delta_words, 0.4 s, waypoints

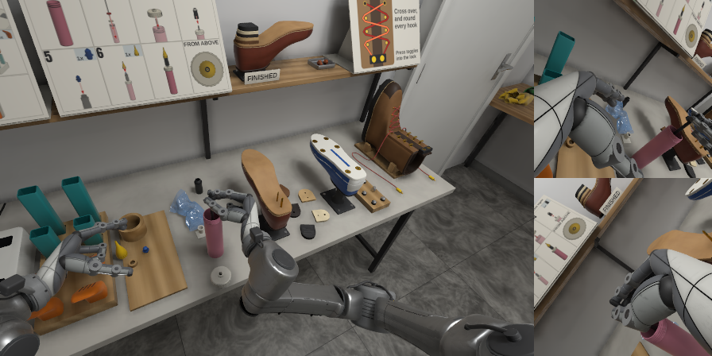R -96 483 452, -92 3 39, 39 3 92, 1, tips 17 40 134, 26 56 136, 7 57 135, -11 47 60. L -272 523 338, 84 34 42, 45 0 -89, 104, tips 9 10 133, 26 -112 135, 7 -112 135, -11 -43 71. Base. Camera 713, 5 67 74, 100 -7 0

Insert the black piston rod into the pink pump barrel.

R down 38 tipaway 0 close 1t501522491i497488495m499491495r500500500 L right 0t500500500i500500500m500500500r500500500 B500500500
